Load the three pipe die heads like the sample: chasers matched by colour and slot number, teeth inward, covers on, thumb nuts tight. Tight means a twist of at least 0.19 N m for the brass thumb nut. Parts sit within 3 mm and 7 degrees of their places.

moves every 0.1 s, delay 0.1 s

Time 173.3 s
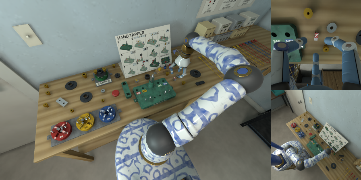C555 R570647388499600500598501483049t500467647i528516646m471516647e585571309 E478555

R500509500500509500500e501503501
R500503500e502503500
R500500500e501501500
hold
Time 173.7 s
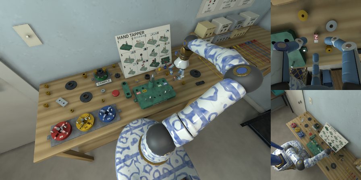C555 R570650387499600500596501471049t500467647i528516646m471516647e585571309 E478555

R500501500
R500506500500499499500
R499511501
R499514501500499500500
R500515500
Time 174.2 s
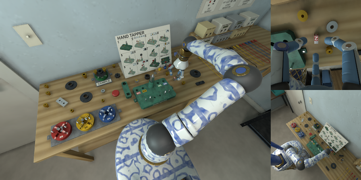C555 R570653388500600500596500472049t500467647i528516646m471516647e585571310 E478555

R500515500e504509502
R499514500e504509502
R500512500
R500508500
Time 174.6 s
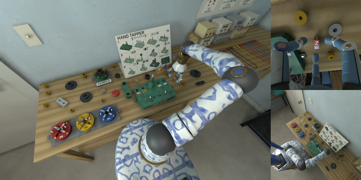C555 R569659388500600500596500472049t500467647i528516646m471516647e586575311 E478555

R500505500
hold
hold
hold
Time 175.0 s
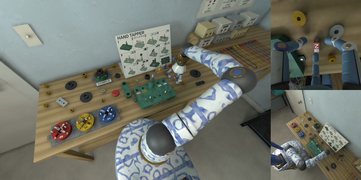C555 R569662388500600500596500472049t500467647i528516646m471516647e587576311 E478555

Rt500513502i492496502m484509501
Rm481511502
Rt500515500i491495501m481511501
Rt500512498i489493499m481511499
Ri490494498m484510498
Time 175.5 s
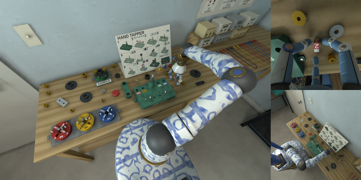C555 R569662388500600500596500472048t500480649i522513648m455525649e587576311 E478555

Rm487508499
Rm490506499
Rt500503499i495497498
Rt500504499i493495498
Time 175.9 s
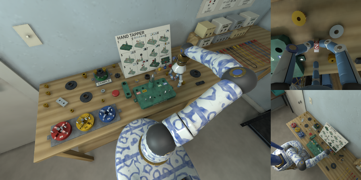C555 R569662388500600500596500472050t500487647i514508647m440535647e587576311 E478555

Ri491494497
Rt500505498i491493496
Rt500505497i490492494
R500497500t500506496i491491493
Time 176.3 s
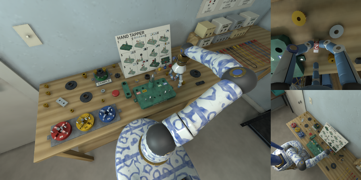C555 R569662388500600500596500472052t500488647i512508648m436537647e587576311 E478555

R500485500
R500469500e496487494
R500452499e493481491
R498440498500499500500e490477490
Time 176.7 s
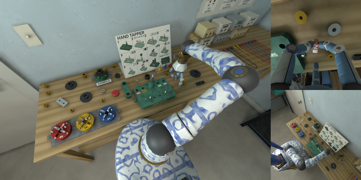C555 R570655388500600500596500472051t500487646i510508646m435537647e586573310 E478555

R489437494500495500500e487474489
R477442487499491500500e487474488
R462456479499485500500e488476485
R449471472499479500500e489478483
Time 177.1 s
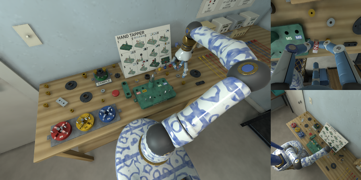C555 R565630385500600501598500479051t500487646i510508646m435537647e581562304 E478555

R442485467499476500500e491483485
R439494465499474500500e493488489
R438499465498474500500e494492494
R438500465498474501500e493493500
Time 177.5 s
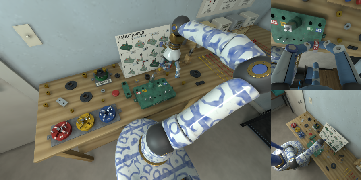C555 R545622374501600501600499507051t500487646i510508646m435537647e577554298 E478555

R438500465499474501500e492495504
R438500464499474501500e490495509
R437500464499475501500e487496515
R437501465499475501500e483495520
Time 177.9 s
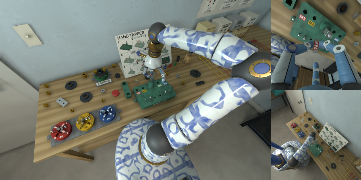C555 R516622356502600501588498548051t500487646i510508646m435537647e573551299 E478555

R438501465499474501500e477495523
R438500464499474500500e471494524
R437500464499474500500e465493525
R437500464499474501500e460493525
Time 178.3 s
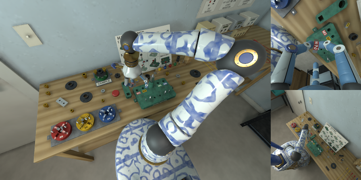C555 R491622341502600501564498577051t500487646i510508646m435537647e562547307 E478555

R437500464499474501500e455493523
R438500464499474501500e450494521
R437499464499474501500e446496518
R438499464499474501500e443499516
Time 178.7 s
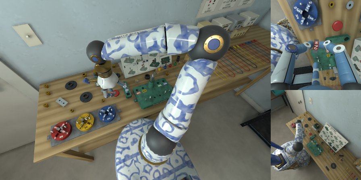C555 R465622326503600501531498595051t500487646i510508646m435537647e543544316 E478555

R438500463499474501500e440503513
R437500464500474501500e438507511
R437500464500474501500e437512508
R438500464500474501500e436516505
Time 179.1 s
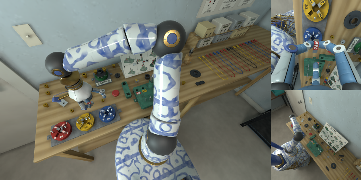C555 R442622313503600501499499600051t500487646i510508646m435537647e516545322 E478555

R438500464500475502500e435520500
R438501464500475502500e436523494
R441510465500475501500e437527489
R446523468500477501500e442530487
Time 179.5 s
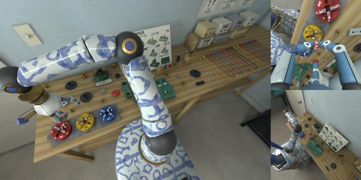C555 R413622296502600502458499591051t500487646i510508646m435537647e488553322 E478555

R458540476500483501500e454531490
R471551483501488502500e467530495
R484547491501493502500e480524500
R493537496
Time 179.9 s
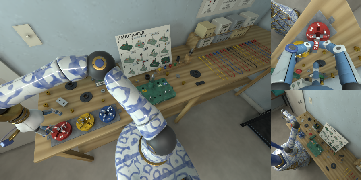C555 R395637285502600503436499577051t500487646i510508646m435537647e468566317 E478555

R498521499500499501500
R500507499
hold
hold
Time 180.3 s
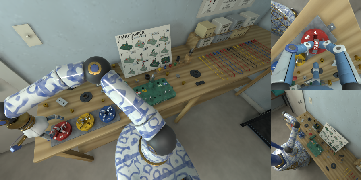C555 R393647284502600503434499575051t500487646i510508646m435537647e465570318 E478555

R500505501498493500500
R500509501496488500500
R501511501497491500500
R501510501
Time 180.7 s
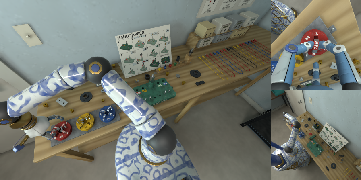C555 R393649284501600500428501569051t500487646i510508646m435537647e465572319 E478555

R500507500
R500504500
R500502500
hold
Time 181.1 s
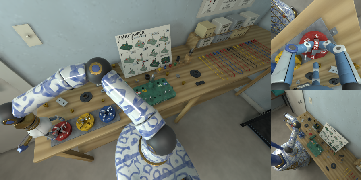C555 R393652284501600499426501567051t500487646i510508646m435537647e465573320 E478555

hold
hold
R500501500500500499500
R500503500
hold
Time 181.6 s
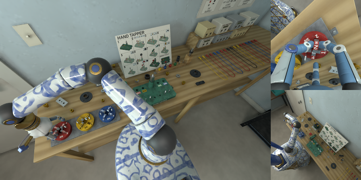C555 R393653284502600499426502567051t500487646i510508646m435537647e464574320 E478555

R501501500
R501501501
hold
R500501500
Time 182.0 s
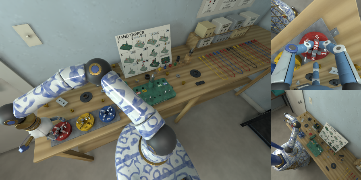C555 R394654284502600499426502567051t500487646i510508646m435537647e464574320 E478555

hold
R500501500
R500502500
hold
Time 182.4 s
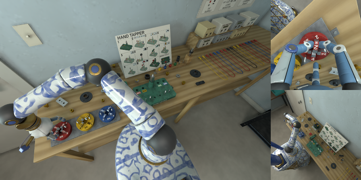C555 R393654284502600499426502567051t500487646i510508646m435537647e464574320 E478555

hold
hold
hold
R501502500
R501504500
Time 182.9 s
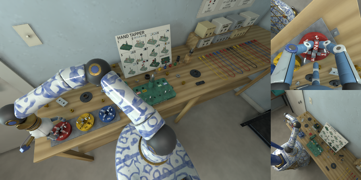C555 R393655284502600499426502567051t500487646i510508646m435537647e464575320 E478555

R500503500
R500501500
hold
hold
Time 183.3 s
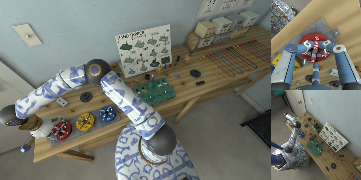C555 R394656284502600499426502567051t500487646i510508646m435537647e464575320 E478555

Rt500490500i509505500
Rt500488498i508505499
Rt500490497i508505499
Rt500492499i508504500
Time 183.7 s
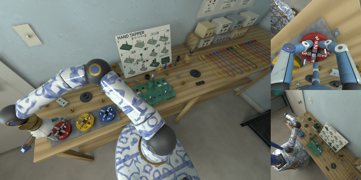C555 R394656284502600499426502567058t500481646i514510646m435537647e464575320 E478555

Rt500499502i504501501
Ri501499502
R500500500t500503502i499498501
hold
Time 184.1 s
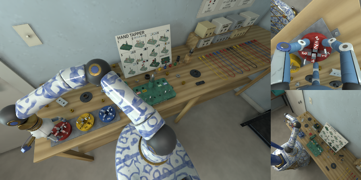C555 R394656284502600499426502567067t500475646i521513646m435537647e464575320 E478555

hold
hold
R500485500t500497500i503501500m502499500e502497501
R502471501m507496500e505491500
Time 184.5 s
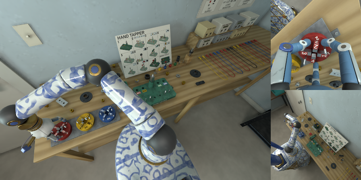C555 R394656284502600499426502567064t500477647i520512647m435537647e464575320 E478555

R510466504m510494500
R520469508500499499500m509495500
R536480516500498499500m509495500
R552493523500497500500m510494500e548481525
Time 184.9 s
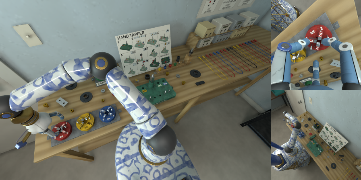C555 R399642287502600499425502566061t500474647i523513647m445532647e469569322 E478555

R561499528500496500500m510494500e557484528
R564500531500496499500m510494500e561486524
R564500532500496499500m510494500e564489519
R563500535500496499500m510494500e566494516
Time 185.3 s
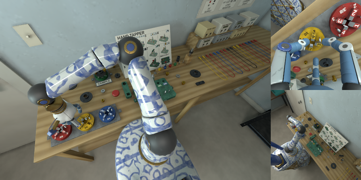C555 R425642299501600500422501562052t500474647i523513647m457525647e493561332 E478555

R561501539500495498500m510494500e567499513
R558501542500495498500m511494500e567505510
R555500545500495499500m511494500e566510506
R553500548500495499500m511494500e564513502
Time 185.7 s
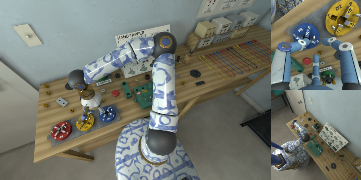C555 R449642316500600500417500556043t500474647i523513647m469518647e522560338 E478555

R551501551500495499500t500506498i493496497m506497498e559516498
R549501553500495499500t500500499i499500500m502499500e554518495
R547500555501495499500t500499500i501501500m502499500e547519493
R545500556501495499500e540519492
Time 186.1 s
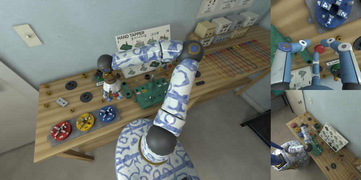C555 R468642335500600499414500551032t500477646i519511645m476514646e549567338 E478555

R543500557501495499500e532518493
R541500558501496499500e525516494
R539501559501496499500e517515497
R536501558501496499500e510514501
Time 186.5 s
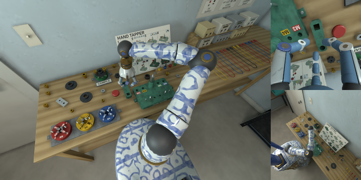C555 R487641362499600499410500544036t500474646i523513646m478513647e563575335 E478555

R530503548501497499500e505512503
R522507536501498499500e502511504
R513516522e501512505
R506523512
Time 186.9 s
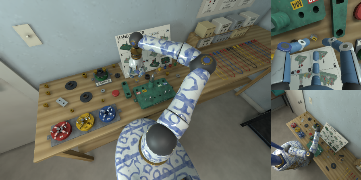C555 R498643380500600499408500540036t500474646i523513646m478513647e567581336 E478555

R502517505
R500506501
hold
hold
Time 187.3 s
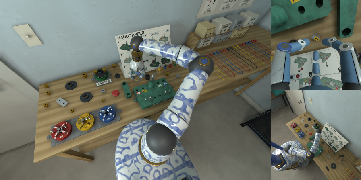C555 R499649382500600499408500540036t500474646i523513646m478513647e567584337 E478555

R500487500501506500500t500497500i503501500m497501500
R500475500502514500500t500493500i505503500m494503500
R500471499503525500500e498479491
R500475499504535500500t500496500e497478490
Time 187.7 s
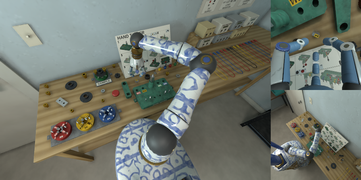C555 R499644382500600501413500548041t500471646i525514646m475514647e566580335 E478555

R500484499505541499500e493477491
R499493500505544498500e490478493
R499498500505545497500e486479496
R499499500504545497500
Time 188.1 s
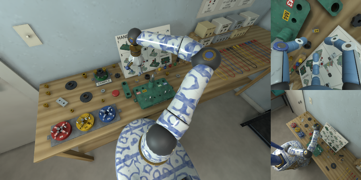C555 R499637382506600507461496592048t500468646i528516646m472516647e564571332 E478555

R499499500503545496500e480483500
R499500500503545496500
R499502500502545495500e477490504
R500505500501545495500
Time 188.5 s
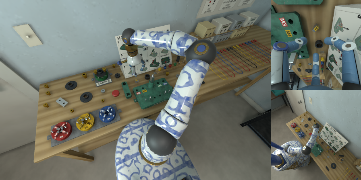C555 R499637382517599504526491596048t500468646i528516646m472516647e555563332 E478555

R500514501500543495500e480503511
R500523501500539496500e484509514
R500528501499529497500e490512513
R500526500499518498500e494512511
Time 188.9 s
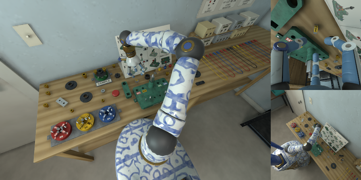C555 R499643382523597493571488569049t500468646i528516646m472516647e547564336 E478555

R500516500500508499500
hold
R500500500501500500500
hold
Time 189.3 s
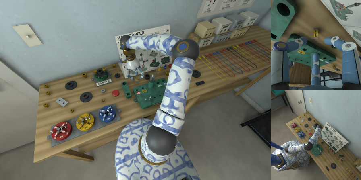C555 R499650382523597488582487556049t500468646i528516646m472516647e545567339 E478555

R500500500500500500500
R500501499
R500506499
R500511499
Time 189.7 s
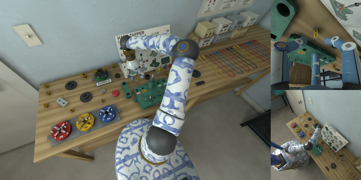C555 R499650382523597489582487556049t500468646i528516646m472516647e545567339 E478555

R500513499
R500514499
R500514500
R500514500e502509505
